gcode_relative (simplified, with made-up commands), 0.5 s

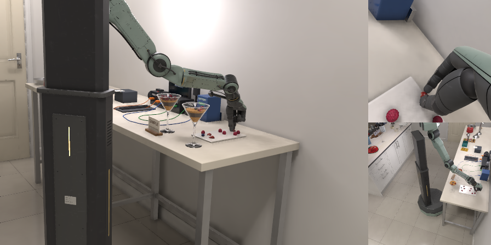R 448 -551 30, 1 -1 -100, 95 -31 2, 0, tips 20 42 149, 22 69 151, 8 53 89, -13 48 80. Base. Camera -1435 -651 478, 96 18 -23, 19 -98 5

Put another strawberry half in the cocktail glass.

G91 G1 X3.4 Y-1.1 Z-0.3 A0.0 B0.0 C0.0 S0.0
M100 (thumb) -0.1 -2.1 0.3
M100 (index) -0.5 2.7 0.7
M100 (middle) 0.0 0.1 0.3
M100 (ring) 0.0 0.0 0.1
